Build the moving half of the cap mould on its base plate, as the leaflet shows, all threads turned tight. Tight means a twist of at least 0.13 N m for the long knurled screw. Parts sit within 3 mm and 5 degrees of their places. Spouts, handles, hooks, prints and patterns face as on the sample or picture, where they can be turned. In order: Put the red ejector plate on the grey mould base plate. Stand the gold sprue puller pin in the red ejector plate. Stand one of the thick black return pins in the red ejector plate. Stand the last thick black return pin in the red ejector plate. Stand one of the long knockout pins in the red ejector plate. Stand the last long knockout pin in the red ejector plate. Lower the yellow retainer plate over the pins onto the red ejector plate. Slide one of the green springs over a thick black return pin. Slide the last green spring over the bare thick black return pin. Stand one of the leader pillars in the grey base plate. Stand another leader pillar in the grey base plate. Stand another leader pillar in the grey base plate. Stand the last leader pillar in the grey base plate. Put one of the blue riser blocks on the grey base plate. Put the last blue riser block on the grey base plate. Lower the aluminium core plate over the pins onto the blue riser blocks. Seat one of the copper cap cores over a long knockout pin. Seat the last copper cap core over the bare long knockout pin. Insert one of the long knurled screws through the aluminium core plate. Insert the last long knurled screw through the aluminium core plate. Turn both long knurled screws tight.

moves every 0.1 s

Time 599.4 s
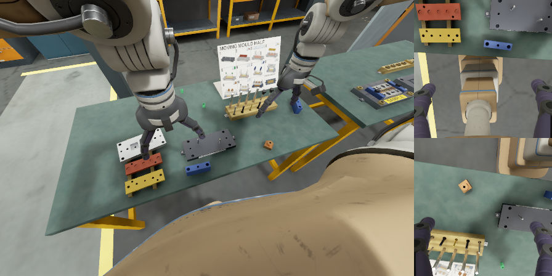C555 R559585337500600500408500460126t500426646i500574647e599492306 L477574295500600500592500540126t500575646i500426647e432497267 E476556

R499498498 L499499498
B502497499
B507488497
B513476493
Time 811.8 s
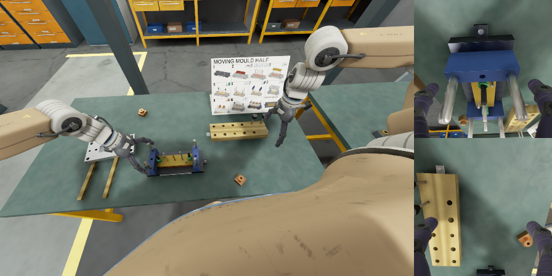C555 R565613335500600500506500400123t500430646i500569647e610526313 L437631316546589503494499600123t500570646i500430647e392542264 E476556

L500472498
L500466499
L500460499
L500460498
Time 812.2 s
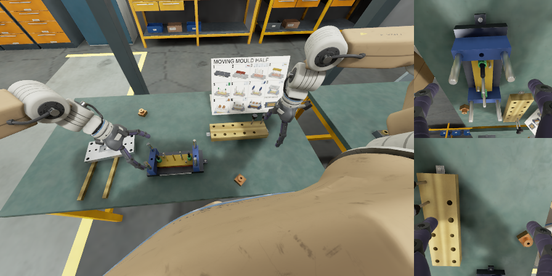C555 R565613335500600500506500400123t500430646i500569647e610526313 L437617316546589503494499600123t500570646i500430647e390533263 E476556

L499466497
L500474498
L500483498
L500490499
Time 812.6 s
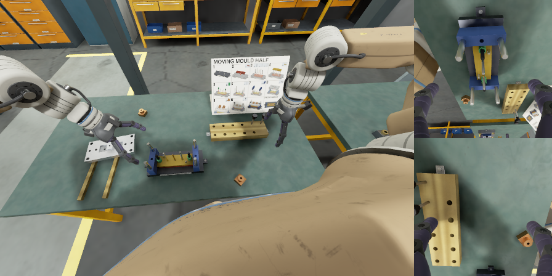C555 R565613335500600500506500400123t500430646i500569647e610526313 L437606316545589503494499600123t500570646i500430647e388527262 E476556

hold
hold
hold
B500501498
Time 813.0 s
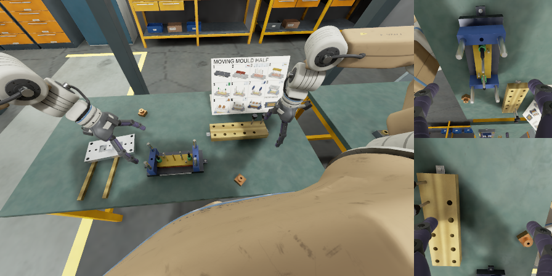C555 R565613335500600500506500400123t500430646i500569647e610526313 L437605316546589503494500600123t500570646i500430647e389526262 E476556

B500503492
B501507483
B501512473
B501516464
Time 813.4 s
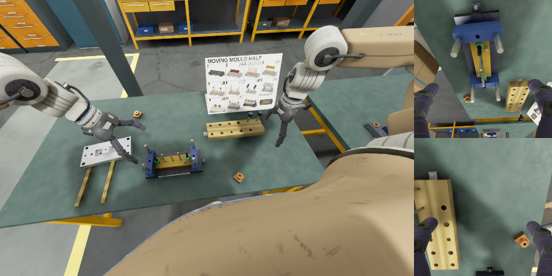C556 R565613335500600500506500400123t500430646i500569647e609526315 L436605316546589503494500600123t500570646i500430647e388526260 E476556

B502519456
B503521449
B503524442
B503527436
